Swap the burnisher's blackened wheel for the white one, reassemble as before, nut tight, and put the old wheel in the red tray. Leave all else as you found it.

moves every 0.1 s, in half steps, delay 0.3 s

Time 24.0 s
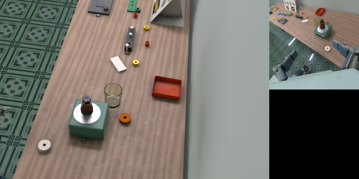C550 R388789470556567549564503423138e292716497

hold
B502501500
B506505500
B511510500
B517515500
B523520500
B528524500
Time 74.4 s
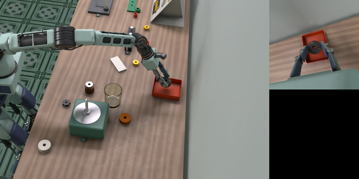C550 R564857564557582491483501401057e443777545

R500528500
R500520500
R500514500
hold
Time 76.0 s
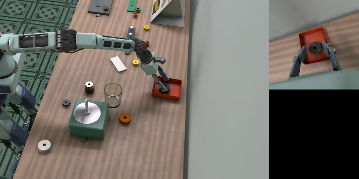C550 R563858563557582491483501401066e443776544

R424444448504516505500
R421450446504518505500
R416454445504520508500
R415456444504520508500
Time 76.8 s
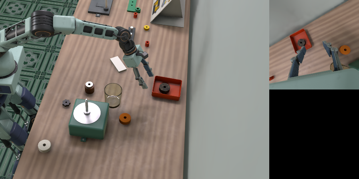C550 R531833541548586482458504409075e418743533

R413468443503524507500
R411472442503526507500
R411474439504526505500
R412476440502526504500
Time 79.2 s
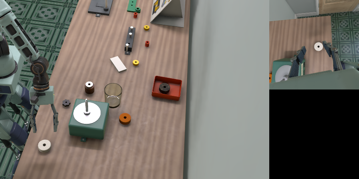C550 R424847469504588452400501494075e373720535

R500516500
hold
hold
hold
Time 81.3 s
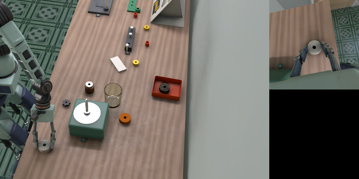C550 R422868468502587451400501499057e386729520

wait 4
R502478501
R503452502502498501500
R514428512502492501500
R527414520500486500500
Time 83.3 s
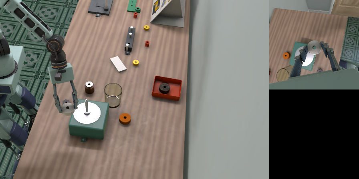C550 R455818494520587456408501461057e369716552

R539510528501492498500
R519524515501494498500
R506518506
R502506501
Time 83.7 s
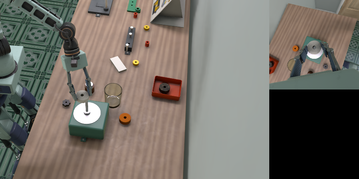C550 R467816504523587457412500453057e373717549

hold
hold
R498510499e500502488
R498520499
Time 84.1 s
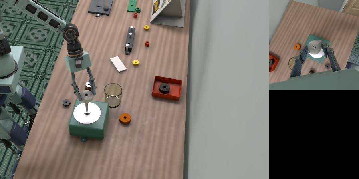C550 R468818504525587458413501451057e374718548

R499526497
R500528500
R500536500
R500546500
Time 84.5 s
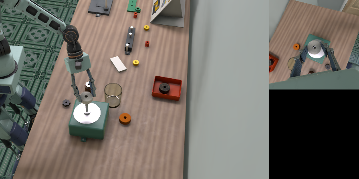C550 R468822504524587458413501452057e375718545

R500552500
R499554502
R499552502
R500546500
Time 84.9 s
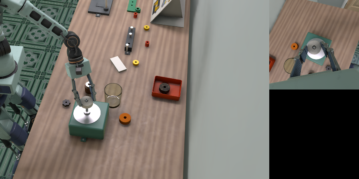C550 R468833504524587458412501452057e380720541

R498532499
R500520500
hold
hold
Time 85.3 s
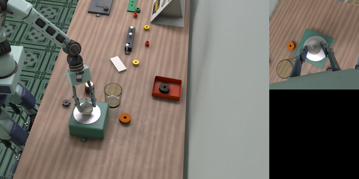C550 R468841504524587458413501451057e385722537

hold
R500500500
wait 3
R500500500500500500515
hold
hold
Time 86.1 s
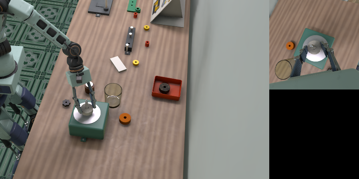C550 R468842504525587458413501452057e385722537

hold
R500492500
R500472500
R499446504500498500495
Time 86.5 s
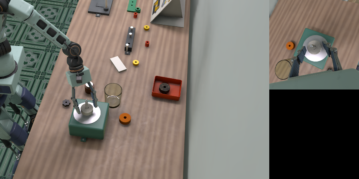C550 R468842504525587458413501452072e385722537

R498424513500492500500
R497422529500488500500
R497438555500484500500
R498468575501482503500
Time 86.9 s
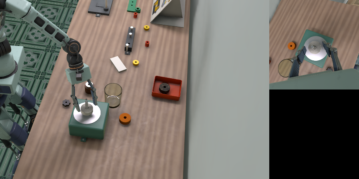C550 R468831505526587458414501449067e379719542

R497498592501482503500
R496520600502480501500
R498536602500478500500
R499548597500478500500
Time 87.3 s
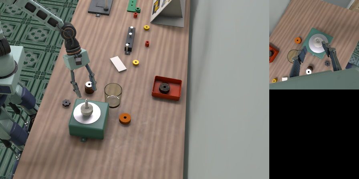C550 R467822518530587461420501440067e371717553

R497558589502480501500
R496566586503480499500
R497570577501480498500
R499570564501484498500e565518471
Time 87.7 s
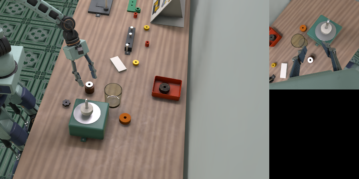C550 R466833543536587467432500427067e373717553

R497558541500490500500
R498540521502494501500
R500518507
R500504500
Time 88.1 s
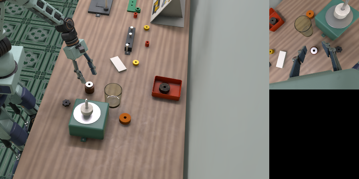C550 R465847556540587471441500419067e386721548

hold
hold
R501524498
R501550498
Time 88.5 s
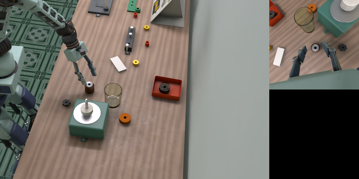C550 R465850557540587472442501419067e389722547

R502566501
R499568502
R499556502
R500538500e540526486
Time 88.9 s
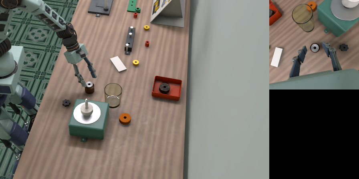C550 R465857557540587472442501419067e398726545

R500518500
hold
hold
R498500499500500500460
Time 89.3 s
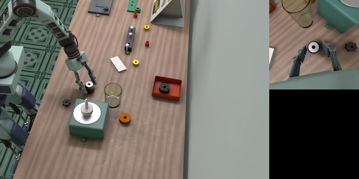C550 R465868557540587472442501419067e407731543

R499500497500500500460
R501500498500500500460
R500500500500500500460
R500500500500500500490
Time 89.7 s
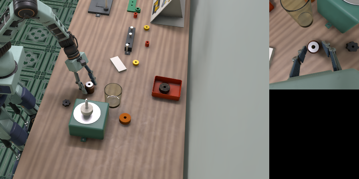C550 R465868557540587472442501419056e407731543

R500500500500500500490
R500500500500500500490
hold
hold
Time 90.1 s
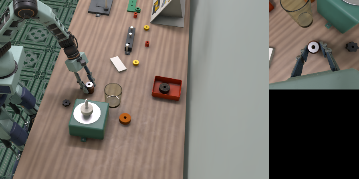C550 R465868557540587472442501419048e407731543

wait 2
R500482500
R501462498500502500500
R499440490500506500500
R501426477500510500500
R502420463500512500500
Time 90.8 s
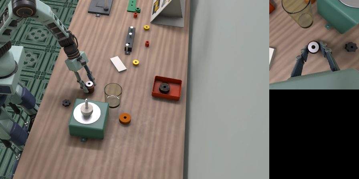C550 R465864557540587472441501419048e403729544

R504420454500514500500
R502424446500516500500
R502428442500516500500
R503432437499518502500
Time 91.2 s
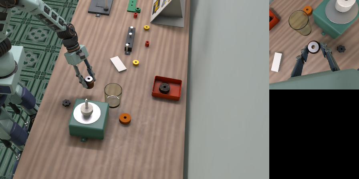C550 R466847549537587469435501424048e386720547

R502434435499518502500
R503438433500518500500
R503440430498518499500
R503444426498516499500
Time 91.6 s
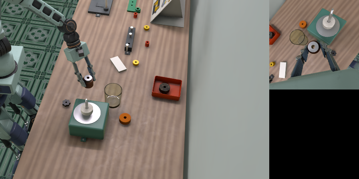C550 R467831536533588465425501434048e374717552

R503446423498516499500
R501454422498516499500
R502464427497514501500
R502482439497510501500
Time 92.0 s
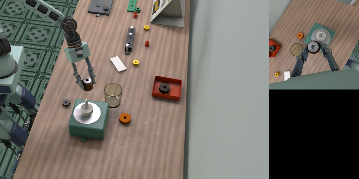C550 R467817518528587460417502445048e370717553

R501500455498506499500
R500514474498504499500
R500518488
R501512496
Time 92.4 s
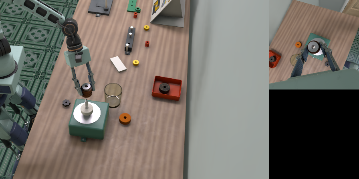C550 R468814506525587458413501450048e372717550

R500504500
hold
hold
R500512500
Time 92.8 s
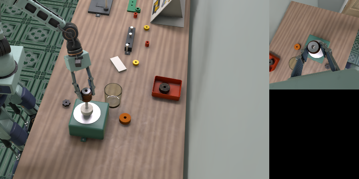C550 R468817504525587457413501451048e373717548

R500522500
R501526498
R500526500
R500536500e514506478
R499548502e519510472
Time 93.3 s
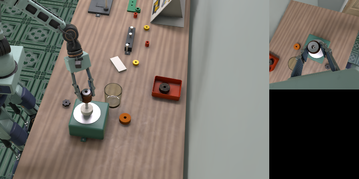C550 R468820504525587457413501451048e375718547

R500550500
R500546500
R500534500
R500520500
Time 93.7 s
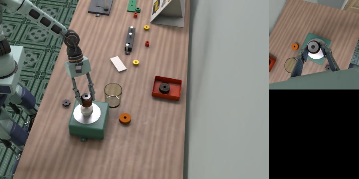C550 R468829504525587457413501451048e379720541

R500508500
R500504500
hold
hold
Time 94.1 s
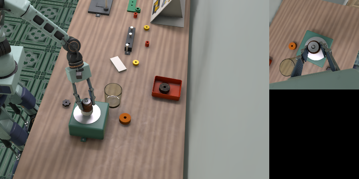C550 R468835504525587457413501451048e382721539

R500500500
hold
hold
hold
R500500500500500500515
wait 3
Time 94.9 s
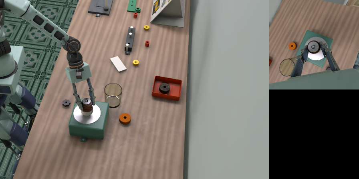C550 R468835504525587457413501451051e382721539

R500492500
R500474500
R499456502
R495446504502500501500
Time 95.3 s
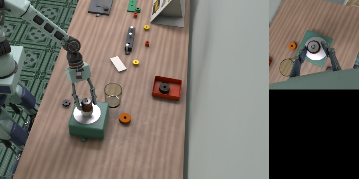C550 R468835504525587457413501451063e381721540

R487450513505500503493
R468470531510498507500
R449494548512496510500
R437518559517494514500
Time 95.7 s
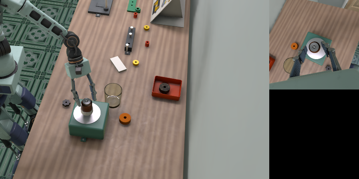C550 R467825505525587458413501451063e375718545

R434538564523494515500
R435554563525492516500
R438568558525492516500
R447578551525492516500
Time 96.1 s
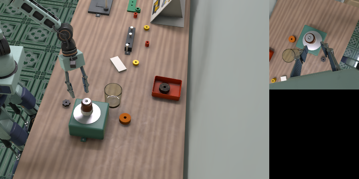C550 R456826516519593468415499448056e368716554

R456584541523492515500
R469590530522494514500
R480584520519496510500
R489566510513496506500
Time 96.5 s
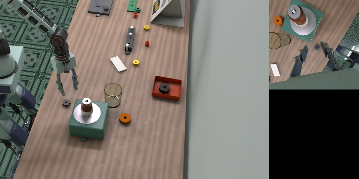C550 R443841528508599487418499443056e372717548

R495540504507498504500
R499516502
R500504500
hold
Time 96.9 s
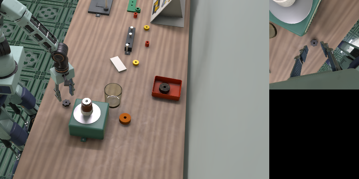C550 R439858531501600499420500440056e382722535

hold
R503514499
R503530499
R501538498
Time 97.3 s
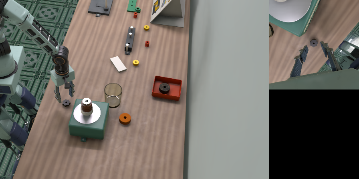C550 R439859531501600499420500440056e382722535

R500538500
R500532500
R500524500
hold
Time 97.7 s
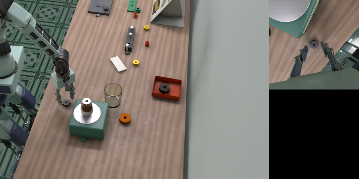C550 R439867531500600499420500440056e388725530

R500502500
hold
R500500500501500498460
R500500500501500498460
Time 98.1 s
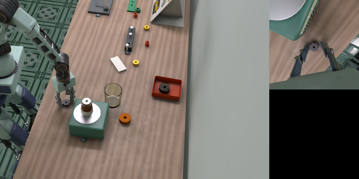C550 R439870531501600499420500440056e391727529

R500500500500500500460
R500500500500500500460
R500500500500500500490
R500500500500500500490
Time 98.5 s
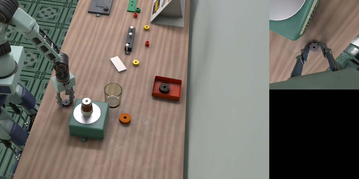C550 R439870531501600500420501440038e390727529

R500500500500500500490
hold
hold
hold
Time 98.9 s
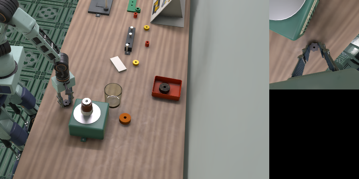C550 R439870531501600500420501440037e390727529

hold
R500476500500498500500
R501450498500496500500
R502424497500492500500
R506406494500486500500
R511398490499484502500
R516396487501482503500
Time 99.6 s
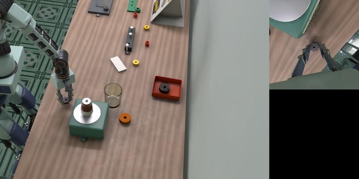C550 R439860531502600499422501437037e382722534

R523400479502480501500
R530404469502480501500
R540410461500480500500
R548420452500480500500
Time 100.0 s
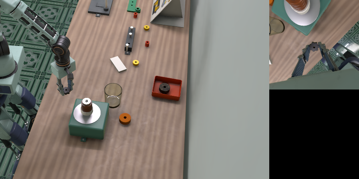C550 R443837528501600499431500427037e372718545

R559436443500480500500
R567450434500480500500e537524419
R572474430500482500500
R569496431500486500500
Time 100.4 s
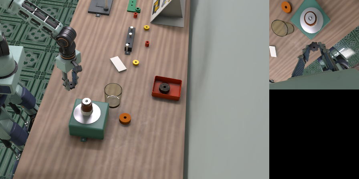C550 R455818517501600499445500417037e373719541

R553514449498490499500
R532524469498494499500
R513516487498496499500
hold
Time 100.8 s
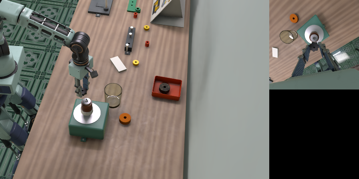C550 R467817505500600500452500412037e383726524

hold
hold
R499512502
R499522502
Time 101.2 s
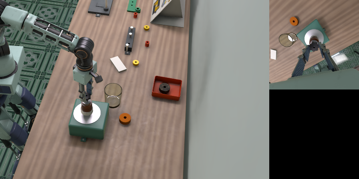C550 R468819503501600499454500411037e385728522

R500524500
R500518500
R500510500
R499504502
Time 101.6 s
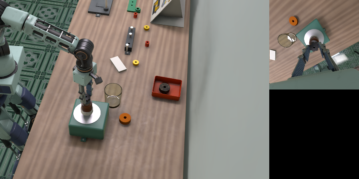C550 R468823503501600499454499411037e386728521

hold
hold
R499504502500522500500
R499504502500548500500
R499504502500576500500
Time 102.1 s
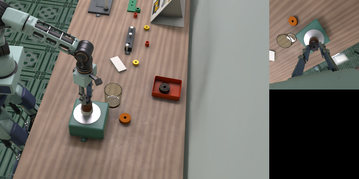C550 R468823503501600499454499411037e386728521

R501504503500596500500
R501504503500606500500
R501504503500608500500
R501504503500608500500
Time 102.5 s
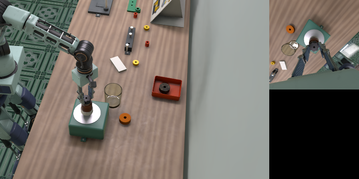C550 R468823503501600499416500446037e387727525

R501504503501608498500
R502504501501610498500
R502504501500610500500
R502504501500608500500
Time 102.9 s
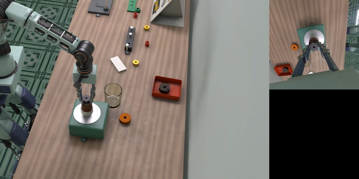C550 R468823503501600499403501524037e389726529

R502504501501608498500
R502504501500606500500
R502504501500604500500e504498508
R502504501500580500500
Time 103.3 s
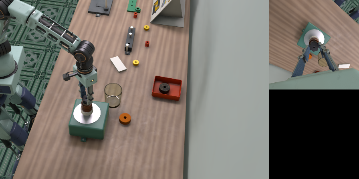C550 R468823503501600499460501592037e390725533

R502504501500552500500
R502504501500538500500
R502504501500536500500
R502504501500536500500
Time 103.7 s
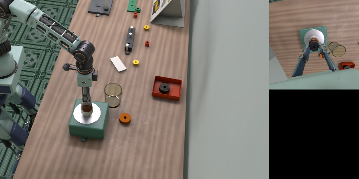C550 R468823503501600499512501599037e391725534

R502504501500542500500
R503504499500568500500
R503504499500588500500
R503504499498576499500
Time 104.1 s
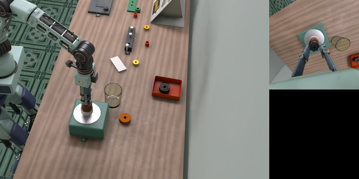C550 R468823503501600499542500591037e392725535

R503504499498552499500
R503504499500538500500
R503504499500536500500
R503504499500536500500
